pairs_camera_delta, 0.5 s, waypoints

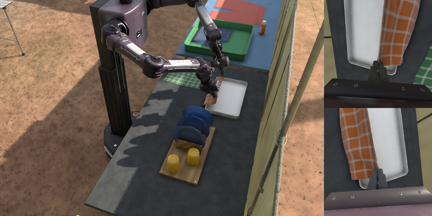R 323 -72 1758, 45 60 66, 83 0 -56, 2. L 403 -221 1910, 34 76 56, -88 3 48, 3. Base. Camera 1267, -2 -72 -69

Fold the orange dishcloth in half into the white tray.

R: position x=+60 y=+53 z=+20 rotation rx=-3.8 ry=+9.3 rz=-5.5 grip=-2 | L: position x=+59 y=+52 z=+21 rotation rx=-3.4 ry=+6.5 rz=-6.7 grip=+3
